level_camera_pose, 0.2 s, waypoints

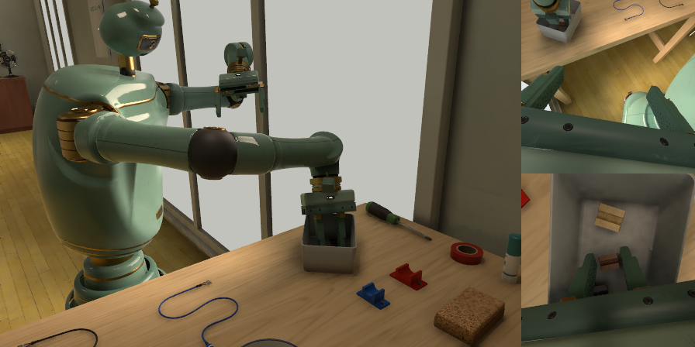R 137 446 786, 4 92 -38, -99 -1 -14, 33. L -65 196 1118, 2 65 -76, -100 7 4, 110. Camera 468, -1 33 95, 100 4 0
R534612446504592462401499486033 L484549529502565424400507504110

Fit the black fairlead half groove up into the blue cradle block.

R535607447504593462401499486033
